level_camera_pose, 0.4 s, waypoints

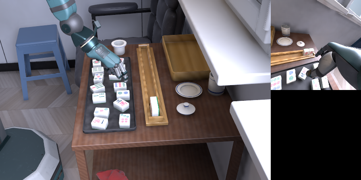R -82 619 938, 21 95 23, 74 0 -67, 41, tips 15 8 125, 15 85 126, 6 44 74. Camera 779, -2 59 81, 100 3 0
R480655485521595523574500433041t500500500i500500500m500500500

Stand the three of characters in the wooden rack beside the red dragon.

R480675485521595523574500433041t500499500
